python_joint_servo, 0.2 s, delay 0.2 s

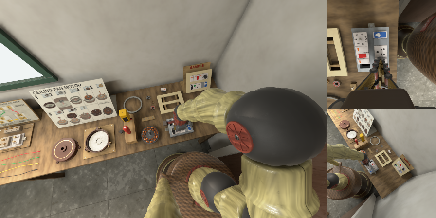R joints -40 -11 53 116 0 22 96, 285 213 82, 0 0 -100, -83 -56 0, 0. Torso joints 239. Camera 31 215 908, 39 15 -91, 35 -94 0
arm.servo_j([-0.698, -0.192, 0.921, 2.032, -0.007, 0.379, 1.684])
arm.gripper.move(0.000)
torso.move(0.239)

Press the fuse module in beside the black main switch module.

arm.servo_j([-0.696, -0.156, 0.951, 2.010, -0.008, 0.336, 1.683])
